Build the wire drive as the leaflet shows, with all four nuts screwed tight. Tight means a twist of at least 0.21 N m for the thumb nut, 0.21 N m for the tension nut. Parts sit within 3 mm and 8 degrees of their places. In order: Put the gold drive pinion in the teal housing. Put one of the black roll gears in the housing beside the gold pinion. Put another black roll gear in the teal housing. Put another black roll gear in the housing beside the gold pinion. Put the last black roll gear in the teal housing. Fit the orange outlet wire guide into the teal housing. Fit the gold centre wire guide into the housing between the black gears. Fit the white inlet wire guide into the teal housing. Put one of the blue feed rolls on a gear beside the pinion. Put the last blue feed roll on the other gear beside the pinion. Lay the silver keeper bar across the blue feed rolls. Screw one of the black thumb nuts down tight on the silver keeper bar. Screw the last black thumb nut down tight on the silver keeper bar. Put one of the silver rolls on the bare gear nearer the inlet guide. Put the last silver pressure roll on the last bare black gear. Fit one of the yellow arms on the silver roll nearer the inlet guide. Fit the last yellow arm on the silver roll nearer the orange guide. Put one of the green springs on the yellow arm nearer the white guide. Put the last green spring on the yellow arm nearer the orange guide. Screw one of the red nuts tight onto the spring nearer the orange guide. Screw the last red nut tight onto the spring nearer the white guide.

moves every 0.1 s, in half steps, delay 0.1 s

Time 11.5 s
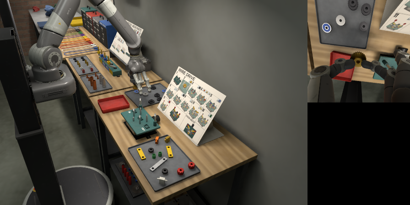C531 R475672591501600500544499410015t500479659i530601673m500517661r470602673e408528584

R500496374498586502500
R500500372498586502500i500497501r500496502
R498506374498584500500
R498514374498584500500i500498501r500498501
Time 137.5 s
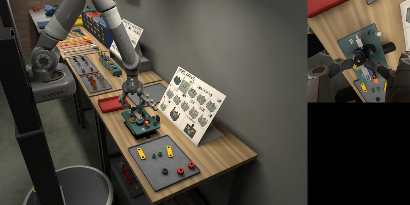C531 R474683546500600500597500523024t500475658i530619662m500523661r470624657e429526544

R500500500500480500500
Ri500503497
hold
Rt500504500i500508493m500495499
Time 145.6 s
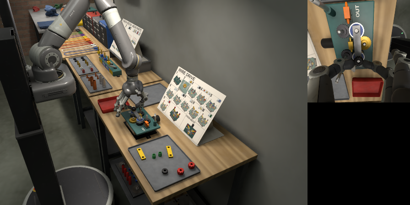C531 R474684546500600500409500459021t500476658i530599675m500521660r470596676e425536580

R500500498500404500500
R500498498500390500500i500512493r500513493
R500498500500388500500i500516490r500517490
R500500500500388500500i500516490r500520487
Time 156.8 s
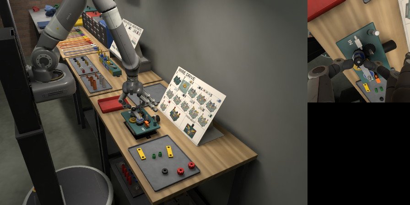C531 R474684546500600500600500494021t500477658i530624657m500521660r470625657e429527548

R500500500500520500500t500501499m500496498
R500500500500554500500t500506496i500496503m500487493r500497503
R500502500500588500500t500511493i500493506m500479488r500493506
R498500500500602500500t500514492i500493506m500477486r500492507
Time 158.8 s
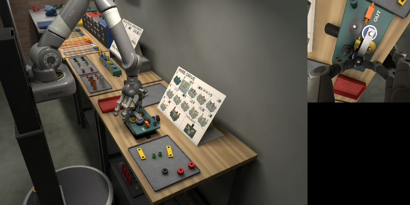C531 R474684546500600500421500439019t500478659i530594676m500520661r470602674e425535579

R500500500500552500500
Rr500500499
Rr500496502
R502502500500502500500r500494503
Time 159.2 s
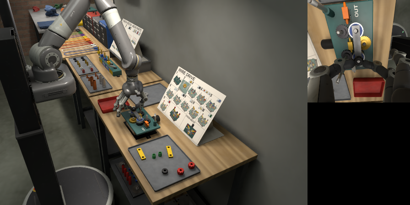C531 R474684546500600500406500466020t500477659i530594676m500520661r470601673e424537582

hold
Rt500511493m500481490r500498501
R500500500t500504498m500493497r500502499
Rt500499500m500501500r500503498
Rt500498500m500502500
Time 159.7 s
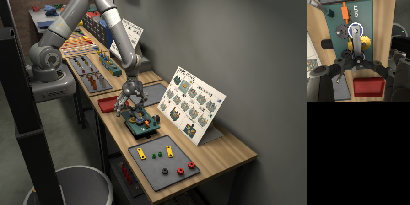C531 R474684546500600500406500467020t500477659i530594676m500520661r470598675e424537582

R500498500t500496500m500504500
Rt500494500i500506498m500506500r500506497
R502494498500498500500t500494499i500518491m500506499r500513493
R507486488500484500500t500496499i500520489m500504499r500516490
R512480475500468500500i500518489r500516489
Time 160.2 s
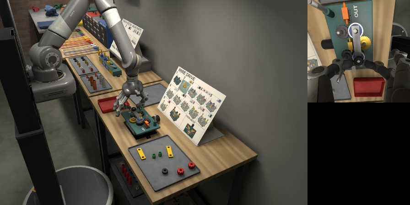C531 R474683546500600500406500465032t500471658i530605671m500526660r470607670e424536581

R519486455500446500500i500514490r500513490
R526496440500426500500i500509492r500509493
R530500432500416500500i500506495r500506495
R531502428498412500500t500501500i500504496
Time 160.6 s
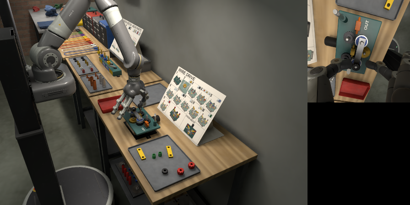C531 R479680535500600500432500426034t500470658i530620661m500528660r470622659e430533568

R533502428500412500500t500501500i500503497m500499500
R533502428500412500500i500504496
R533506428500412500500i500503497
R531510428500412500500i500503497
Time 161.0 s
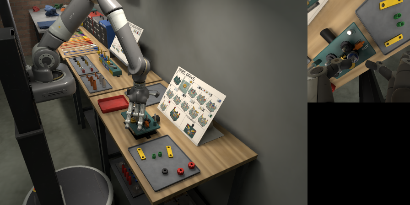C531 R486681519500600500494500400033t500471658i530620661m500527660r470624657e437534551

R531514428500412500500i500503497
R531516428500412498500
R531518430500412498500i500503497
R531518430500412498500
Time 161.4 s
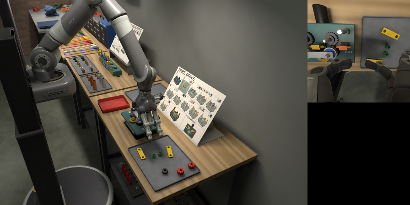C531 R493684503500600500559500419033t500471658i530619662m500527660r470624657e442538533

R531518430500412498500i500503497
R533518428500412498500i500507494
R531518428500412498500
R531518428498412498500i500508493
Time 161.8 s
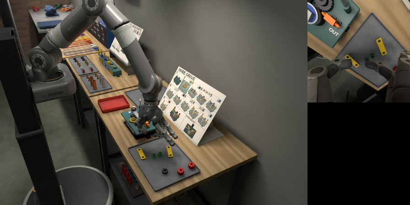C531 R500689488501600500597500475033t500471658i530620661m500527660r470624657e445544515

R531518428498412498500i500503497
R533518428500410500500
R533518428500412500500
R531520430500412498500
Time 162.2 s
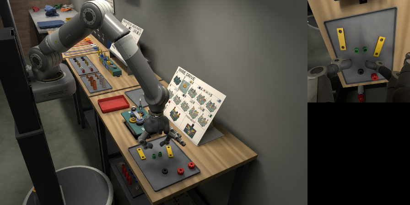C531 R507693472500600501590500543033t500471658i530625657m500527660r470624657e446553499

R531520432500414498500
R528520434500420498500
R523524447500436498500
R516524465500456498500
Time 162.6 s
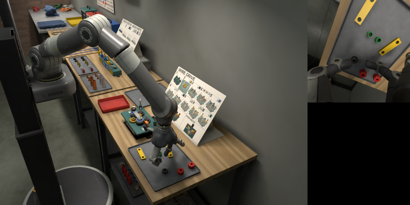C531 R514697457500600501548499588033t500471658i530625657m500527660r470624657e446565486

R507516484500478498500
hold
R500500500
hold
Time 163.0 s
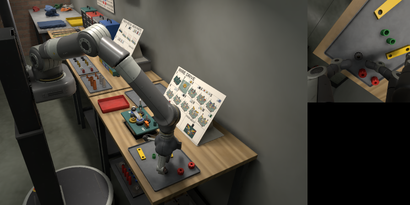C531 R515700453501600502534498594033t500471658i530625657m500527660r470624657e446568484

R500502500
R498518502
R498534502
R500538500
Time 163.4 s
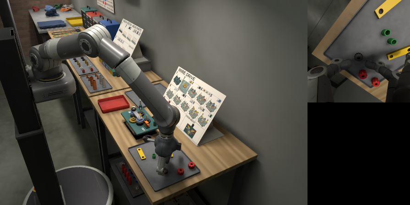C531 R515704454501600502534498594033t500471658i530625657m500527660r470624657e447570483

R500530500
R500516500
hold
hold
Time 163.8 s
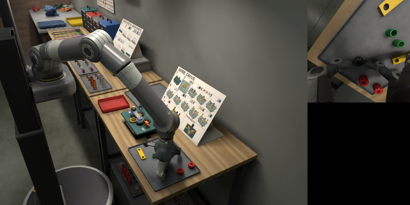C531 R515708453501600502534498594033t500471658i530625657m500527660r470624657e448573483

hold
Rt500508500m500492500
Rt500501500m500499500
Rt500503499i500496503m500495498r500497503
Rt500503500i500500501m500495500r500501500
Rt500507500i500501499m500496500
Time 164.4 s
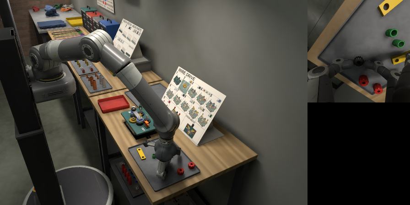C531 R515708453501600502534498594025t500474658i530623658m500522659r470623658e447573483

Rt500503500m500496501
Rt500500499i500501499m500498499
Rt500502497i500496504m500492496r500496503
Rt500504497i500493506m500491495r500493506
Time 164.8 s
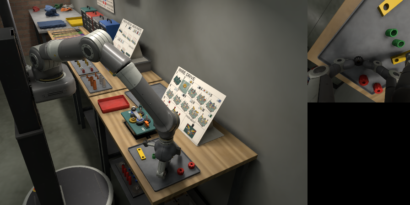C531 R515708454501600502534498594021t500476658i530624657m500520660r470625657e447573483

Ri500493506r500493506
R498498500t500506498i500492506m500490496r500492506
R500496500t500507497i500492506m500489495r500492506
R500494500t500508497i500492506m500488495r500492506
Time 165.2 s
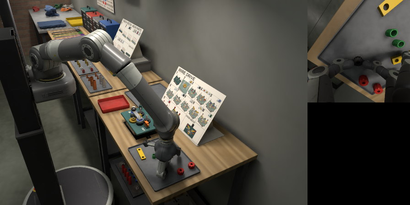C531 R515708454501600502534498594020t500475658i530616664m500519660r470615664e447573483

R500492500t500509496i500492505m500488494r500492505
R500478502500498500500i500492505m500487494r500492505
R498456506500496500500t500510495i500493504m500486493r500494504
R488442529500484500500i500492504r500493504
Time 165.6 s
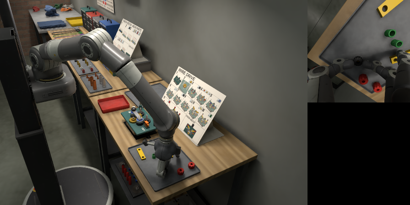C531 R515704454501600502534498594020t500476658i530606671m500519660r470606671e446569484

R472438564500464502500
R462440590500448502500i500494503r500497502
R457446601500440500500i500495503r500497501
R455450603500438500500
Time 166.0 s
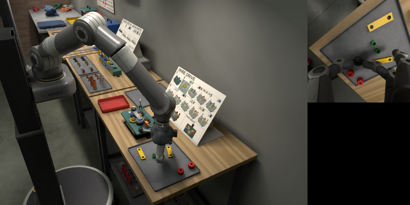C531 R509691469501600501504499600020t500476658i530598675m500519660r470601674e439551490

R455450605500438502500
R457452607500438502500i500499500r500497501
R457452607502438502500
R455460609502438502500
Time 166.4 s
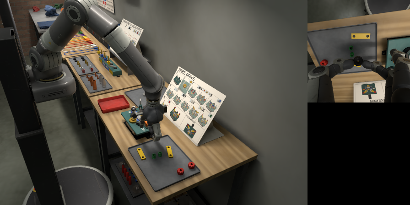C531 R499680492501600500457500590020t500476658i530595676m500519660r470597675e431537498

R453472611502436502500
R455486613502436502500
R455496609500436502500
R460508592500446502500
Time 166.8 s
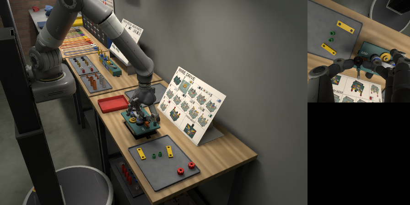C531 R489675516500600500420499560020t500476658i530595676m500519660r470596676e427530507

R472516566502462502500
R485516539502478502500
R495508514
hold
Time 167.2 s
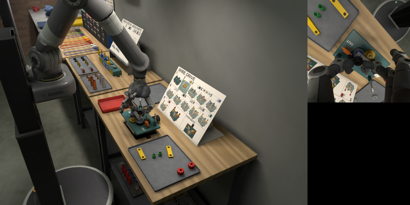C531 R484678529498600500407499537020t500476658i530595676m500519660r470596676e428530510

R500500500502500500500
R500500500
hold
R498502500
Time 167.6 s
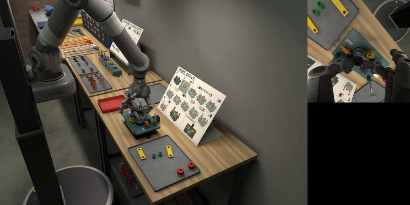C531 R484678529498600501407498537020t500476658i530595676m500519660r470596676e428530509

R498508500
R498512500
R500512500
R500514500
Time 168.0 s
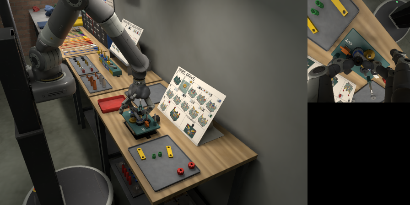C531 R483680529498600501407498537020t500476658i530595676m500519660r470596676e430531509

R500516500
R500514500
hold
hold
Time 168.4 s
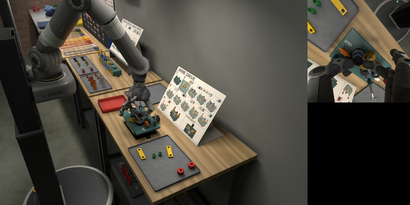C531 R483683529498600501407498537020t500476658i530595676m500520660r470596676e431532509

hold
R500502500498544498500
R502502498498586498500
R502500498498600498500
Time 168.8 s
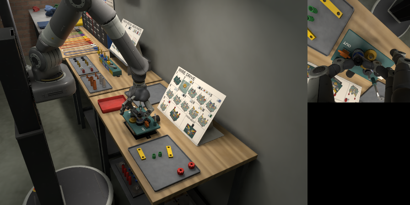C531 R483683529500600500423499564020t500476658i530595676m500519660r470596675e431531512

R502500498498602500500
R500500498500602500500
R500500498500600500500
R500500498498600500500
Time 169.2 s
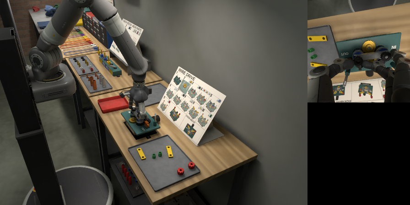C531 R484683529500600500489500599020t500476658i530597675m500520660r470596676e432530520

R498500498498602500500
R498500498500600500500
R498500498500600500500
R498500498500600500500
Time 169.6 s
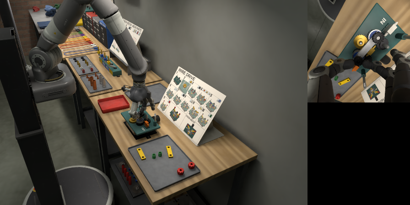C531 R484683529500600500562500578020t500476658i530596676m500520660r470596676e433529528

R498500500500592500500
R498500500500558500500
hold
hold
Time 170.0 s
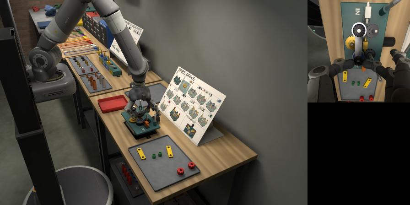C531 R484683528500600500590500543020t500476658i530596676m500520660r470596676e433529533

hold
R498500500500496502500t500505498m500492497
R498500500500492502500t500499500m500499500
R498500500500486500500t500498500m500501500
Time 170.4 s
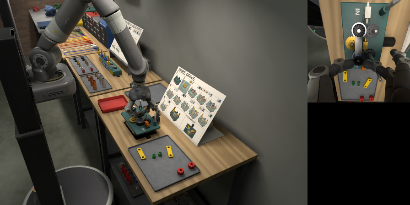C531 R484683528500600500589500546020t500476659i530596676m500520660r470596676e433529533

R496500500500474500500t500497500m500503500
R498500500500440500500t500498500
R500500500500406500500
R500500500500392500500i500510495r500510495
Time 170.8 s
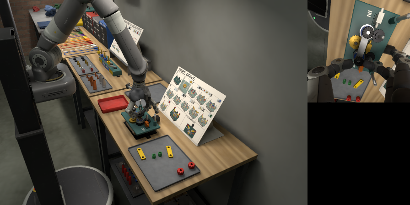C531 R483683528500600500561500580025t500474658i530596676m500522660r470596676e432529528

R500500500500390500500t500501500i500519489r500517491
R500500500500390500500i500519488r500517490
R500500500500390500500i500516489r500516489
R500500500500390500500i500512491r500513490
